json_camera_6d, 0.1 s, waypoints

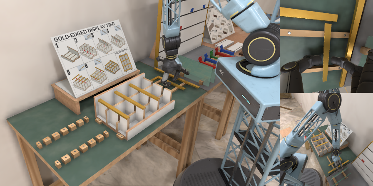R 189 -61 1474, 9 76 64, 68 -52 52, 24, tips 0 -25 158, 30 125 157, 0 23 160, -30 123 158. Base. Camera 768, 3 -84 -55
{"arm": {"position": [0.189, -0.061, 1.474], "rotation": [-0.731, -0.387, 0.563, 0.676, -0.521, 0.520], "gripper": 0.024, "thumb": [0.000, -0.025, 0.158], "index": [0.030, 0.125, 0.157], "middle": [0.000, 0.023, 0.160], "ring": [-0.030, 0.123, 0.158]}, "base": [0.000, 0.000, 0.000]}

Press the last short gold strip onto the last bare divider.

{"arm": {"position": [0.189, -0.062, 1.474], "rotation": [-0.736, -0.387, 0.555, 0.672, -0.515, 0.532], "gripper": 0.011, "thumb": [0.000, -0.019, 0.158], "index": [0.030, 0.126, 0.156], "middle": [0.000, 0.014, 0.160], "ring": [-0.030, 0.125, 0.157]}, "base": [0.000, 0.000, 0.000]}
